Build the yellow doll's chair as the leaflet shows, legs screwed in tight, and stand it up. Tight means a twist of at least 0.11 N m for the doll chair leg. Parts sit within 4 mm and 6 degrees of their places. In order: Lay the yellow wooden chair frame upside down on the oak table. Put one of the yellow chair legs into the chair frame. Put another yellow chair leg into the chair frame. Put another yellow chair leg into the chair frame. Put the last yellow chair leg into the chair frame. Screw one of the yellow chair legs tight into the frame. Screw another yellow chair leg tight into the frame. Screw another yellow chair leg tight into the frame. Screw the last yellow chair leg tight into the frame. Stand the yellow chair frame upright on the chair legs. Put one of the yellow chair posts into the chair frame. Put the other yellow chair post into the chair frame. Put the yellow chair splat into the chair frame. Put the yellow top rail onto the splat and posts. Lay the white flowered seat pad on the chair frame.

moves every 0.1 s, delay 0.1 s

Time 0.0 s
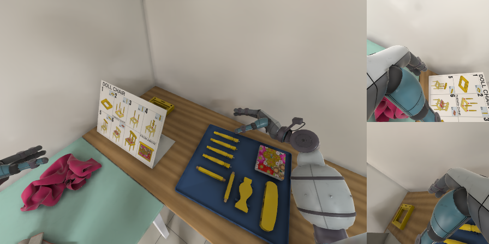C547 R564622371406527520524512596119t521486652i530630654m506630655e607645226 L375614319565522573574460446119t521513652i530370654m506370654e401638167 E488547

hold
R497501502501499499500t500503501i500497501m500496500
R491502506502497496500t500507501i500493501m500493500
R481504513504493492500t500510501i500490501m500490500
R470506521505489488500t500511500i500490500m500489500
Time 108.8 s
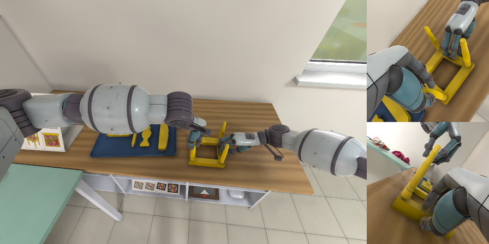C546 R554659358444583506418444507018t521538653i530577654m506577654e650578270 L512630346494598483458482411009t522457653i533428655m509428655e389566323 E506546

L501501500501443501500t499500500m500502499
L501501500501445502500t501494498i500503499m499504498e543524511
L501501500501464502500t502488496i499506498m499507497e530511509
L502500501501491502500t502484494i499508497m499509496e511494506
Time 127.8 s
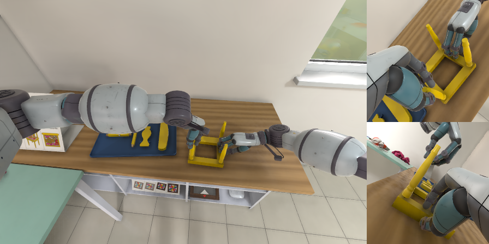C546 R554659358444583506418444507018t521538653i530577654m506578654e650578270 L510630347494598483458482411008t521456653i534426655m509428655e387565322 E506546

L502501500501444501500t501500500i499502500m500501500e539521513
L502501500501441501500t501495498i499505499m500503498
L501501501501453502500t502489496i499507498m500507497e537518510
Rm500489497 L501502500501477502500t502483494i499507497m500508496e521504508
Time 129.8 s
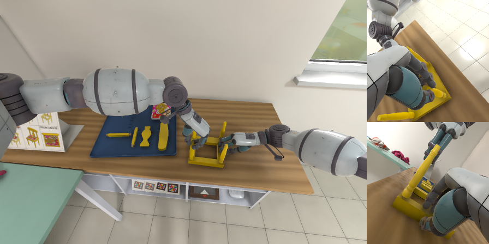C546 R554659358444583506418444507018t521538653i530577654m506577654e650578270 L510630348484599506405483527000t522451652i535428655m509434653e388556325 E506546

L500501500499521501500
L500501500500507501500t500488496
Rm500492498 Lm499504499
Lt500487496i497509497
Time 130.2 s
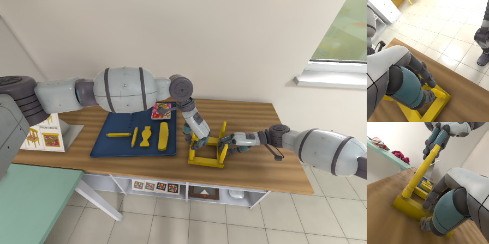C546 R554659358444583506418444507018t521538653i530577654m507577654e650578270 L510630348486599509416483552000t523451652i535428655m509434653e393559328 E506546

Lt500488496i497508497
Rm500492498 Lt500496498i498503498m501497500
Lt500508500i499496499m501489501
Rm499492498 Lt499513501i500493500m501486502
Lt499514501i500493500m501485502
Lt500508501i499495500m501486503
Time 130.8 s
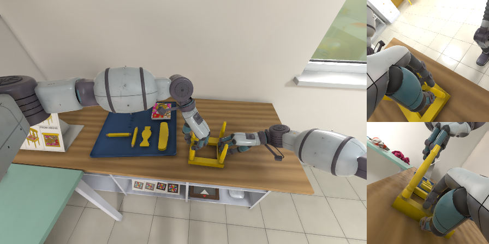C546 R554659358444583506418444507018t521538653i530577654m506577654e650578270 L510630348485599509416483552010t522457652i534423654m508429652e393559328 E506546

Rm500493498 Li500498500m501495500
Rm501493498 Lm500501500
L501503501500493500500i500501500
L502509501500476500500
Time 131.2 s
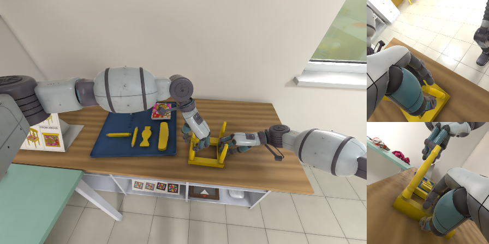C546 R554659358444583506418444506018t521538653i530577654m505577654e650578270 L510630348485598509416483552027t522465653i534419655m509417655e393558328 E506546

L503514501500461500500m500501500
L502516501501456499500
Rm501494498 L501514501501461499500t500497500i500502500m500502500e484519487
L501508501501477499500t500495500i500504500m500505500e490519490
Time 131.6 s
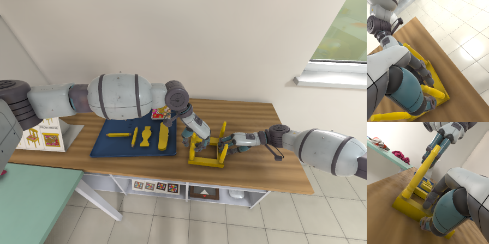C546 R554659358444583506418444507018t521538653i530577654m506577654e650578270 L511635348482598501402482509025t522465653i533420654m509419654e388560325 E506546

Lt500495500i500504500m500505500
L500500501t500495500i500505500m500505500
Lt500495500i500505500m500505500
L500502500t500496500i500499500m500505500
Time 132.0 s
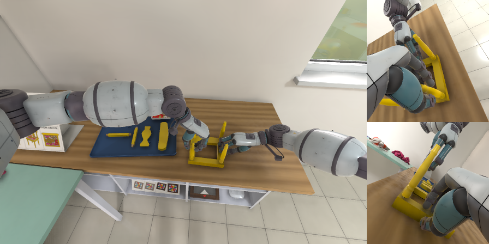C546 R554659358444583506418444507018t521538653i530577654m506577654e650578270 L511636347483598498402483489015t522460653i534424655m509425655e386565322 E506546

Lt499495500i500499500m500505500
Lt500494498i499504499m500503499
Lt501487496i499510498m499506497
Rm500493499 Lt502481493i499511497m499509495
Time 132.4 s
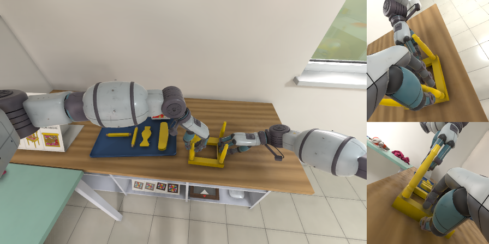C546 R554659358444583506418444507018t521538653i530577654m506577654e650578270 L511636347483599498402483489010t522456654i534424655m509428655e386565322 E506546

L500501501500505500500
Rm499493499 L500501500499520500500t502481494i498511497
L500501500499535501500
L501501500499543501500
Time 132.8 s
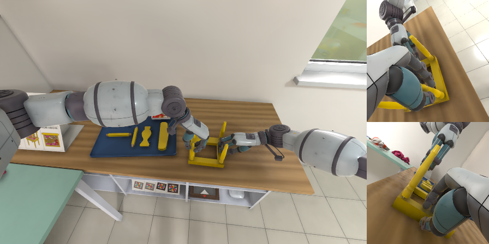C546 R554659358444583506418444507018t521538653i530577654m506577655e650578270 L511637347483599501401483501006t522455653i534426655m509431653e387565322 E506546

L501501500499546501500
L500501499499549501500t499482493i497514495e528498515
Rm501494498 L500500499499550501500t497480492i497516494m500505498
L500500499499551501500t497477490i496518493m500506497
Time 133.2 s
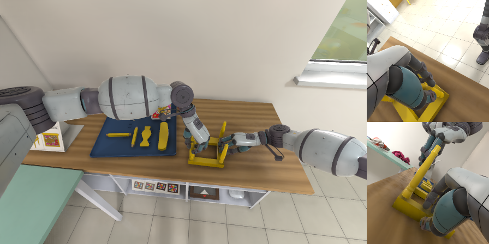C546 R554659358444583506418444506018t521538653i530577654m505577655e650578270 L511637348487599511422483560003t526453653i535425656m508433653e395565327 E506546

L500500500500550501500e534495515
L500500500500536501500t494479491i496518493m500503498
L500500500500517502500i497520493
Rm500492498 Lt491480492m501500500
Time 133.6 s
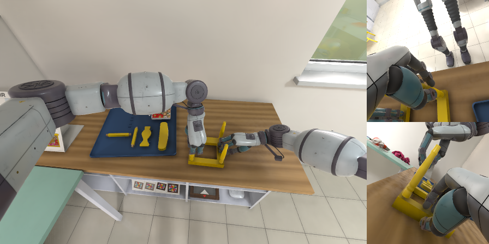C546 R554659358444583506418444507019t521538653i530577654m506578655e650578270 L511637348497599516475483595000t529450652i534424655m508437652e407564332 E506546

hold
Lt496480492i496515495m500504498
Lt495485493i496512495m500501498
Lt493498498i497505497m501494500
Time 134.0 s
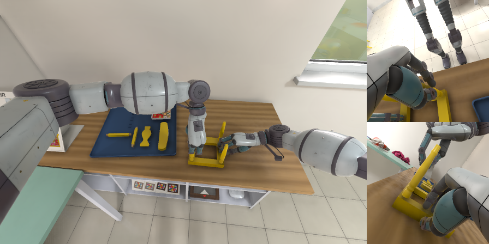C546 R554659358444583506418444507019t521538653i530577654m506578655e650578270 L511637348497599516479483596000t530449652i536426655m507437652e408564333 E506546

Lt492510501i498498499m501487502
Rm500491498 Lt492513502i498497500m501485504
Lt494513502m502484504
Lt498507501i498500499m502487503
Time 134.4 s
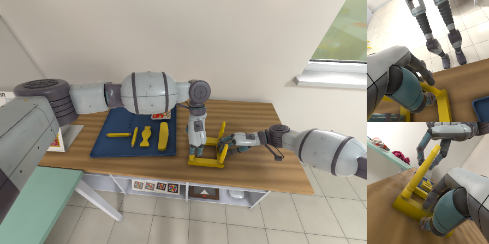C546 R554659358444583506418444506019t521538653i530577654m506578655e650578270 L511637347496599516479483596015t522459653i535421655m508426653e409564333 E506546

Lt500502500
Rm501491497 Lm500501500
L501500501t500499500i499501500m499504500
L501500499i500499500m499501499
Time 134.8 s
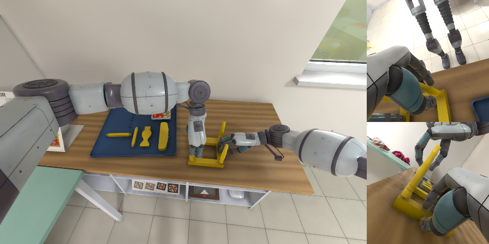C546 R554659358444583506418444506018t521538653i530577654m506578655e650578270 L511637347496599517479483596023t521463653i533421654m509419655e409564333 E506546

Lt500496500m500503499
L501501499t500496500m500505500
Rm500491497 L501501500t500496500m500504500
Lt500496500i500499500m500504500
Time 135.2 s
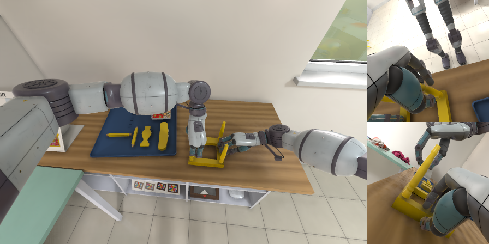C546 R554659358444583506418444507018t521538653i530577654m506578655e650578270 L511637347496598517479483596017t521459653i533420654m509423654e408564333 E506546

Lt500496500m500505500
Lt500496500
Lt500496500i500499500m500499500
Rm501491496 Lt500495498i500502500m500503498
Lt501486495i499507499m499508496
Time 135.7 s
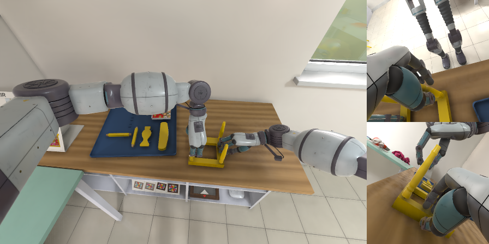C546 R554659358444583506418444507018t521538653i530577654m506578655e650578270 L511637347496598517479483596013t522456653i533419654m509426655e408564333 E506546

Lt502484494i499508498m499510496
Rm500490497 L500501500500514500500t501491497i500503499m500508497
L499500500500534500500t501489496i500503499m500508497e519494508
L499500500500547501500t501486495i500504499m500509496
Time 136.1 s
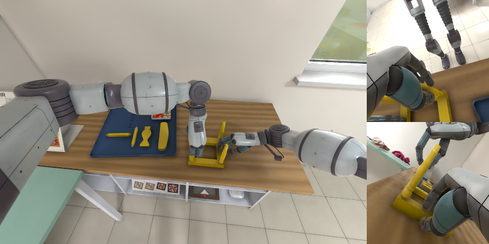C546 R554659358444583506418444507018t521538653i530577654m506578654e650578270 L511637347498598517486483597008t522453652i533423654m508427654e410564333 E506546

L498500500500550502500t499483494i499506498e526488510
L498500500500551502500t497481493i499508498m500508496
Rm500489496 L497500500500551502500t496479492i498510497m500508496e519485507
L497500500500551501500
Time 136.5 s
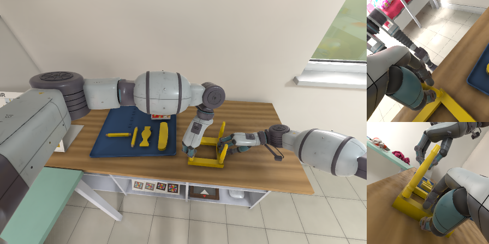C546 R554659358444582506418443506019t521538653i530577654m506579655e650578270 L511637347510598515552482584005t527452652i533422654m508431653e419560337 E506546

L497499501500550501500t494481491m500505497e510482505
Rm500488496 L498499500500536502500t492481492m500503498
L498499500500517502500t490482492i499512496m500501499
hold
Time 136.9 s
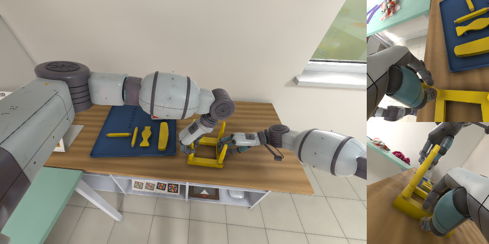C546 R554659358444582505418443506019t521538653i530577654m506578655e650578270 L512637347517598506592482535001t530449651i533421654m508435651e424554339 E506546

Lt487483492
Lt495486494i498510496
Lt494493498i499504499
Rm501487496 Lt500501500i500499500
Lm500499500
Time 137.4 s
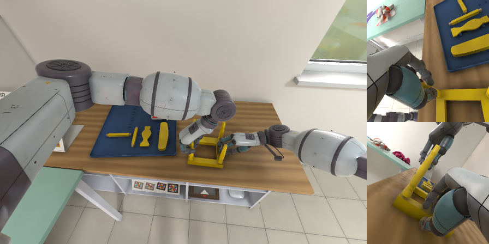C546 R554659358444582505418443506019t521538653i530577654m506578655e650578270 L512637346516599505593483531000t531449651i534422654m507435651e424554339 E506546

Li500499500m500498500
L499500501t499500499i500499500
L500501501500500500500t499500499i500498500m500496501
Rm500488495 Lt497505500i500495501m500491502
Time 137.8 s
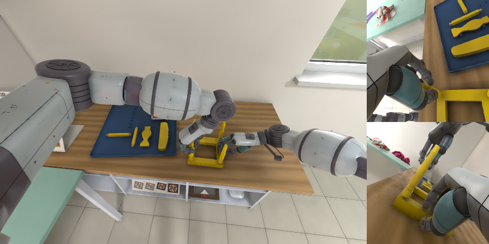C546 R554659358444583506418444507018t521538653i530577654m506578655e650578270 L512637346516599505593483531005t532453652i534420654m507435651e424554339 E506546

L499501501t493510501i500494501m501484503
Lt490512501m501484502
Lt493507501i500499500m501491502
Lm501499501
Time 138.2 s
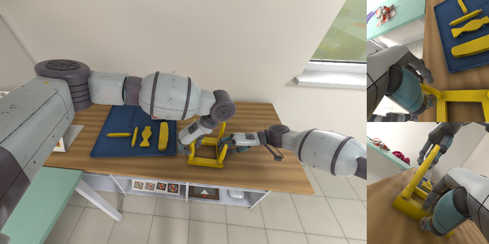C546 R554659358444583506418444506018t521538653i530577654m506577654e650578270 L511637346516598506593483531026t523463652i534414655m508418654e424554339 E506546

Li500502500
Li500502500
Li500503500m500501500
Li500503500
L501496501i500503500e501493501
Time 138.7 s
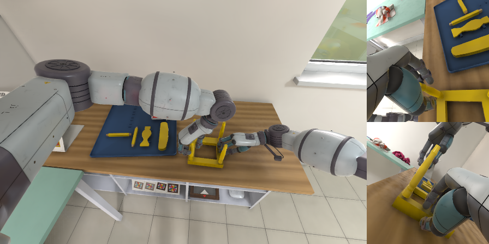C546 R554659358444583506418444506018t521538653i530577654m506577654e650578270 L511637346516599506593483531026t522464653i534417655m509419655e424554339 E506546

L500490501500501501500e502485503
L500478502e504468504
L501468501t500501500m500499500e505453504
L501460502502497500500e503452502
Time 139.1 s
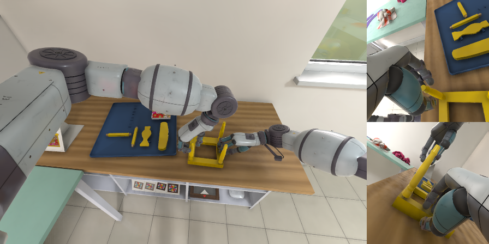C546 R554659358444583506418444506018t521538653i530577654m506577654e650578270 L511631346516599506594483530025t522464653i534419655m509420655e425547340 E506546

L499463502504492501500e499467500
L497472504509482501500e496481499
L496483507515471500500e495489498
L495493509519464500500e498494499
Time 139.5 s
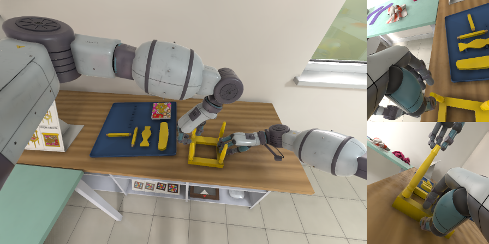C546 R554659358444583506418444506018t521538653i530577654m506577654e650578270 L510616348513597519587480545026t522465653i534419655m509419655e424532341 E506546

L496496510521461501500e502495500
Rm501489496 L497498508521459501500e504497501
L497497508521458500500e503496500
L497498507521457499500e503497500
